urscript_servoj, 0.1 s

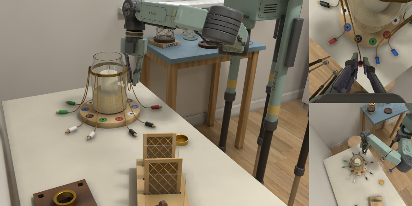R joints -53 110 80 125 76 93 56, 615 -56 80, 9 14 -99, 77 -63 -1, 13. Torso joints 584. Base. Camera 965 988 522, -35 -83 -44, -93 38 2
servoj([-0.9191, 1.9136, 1.3924, 2.1810, 1.3194, 1.6187, 0.9754])
rq_move(228)
set_torso([0.584])
set_base([0.000, 0.000, 0.0000])

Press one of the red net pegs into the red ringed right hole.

servoj([-0.7076, 2.0185, 1.5243, 2.0394, 1.3703, 1.7133, 0.6645])
rq_move(241)
set_base([0.000, 0.000, 0.0001])
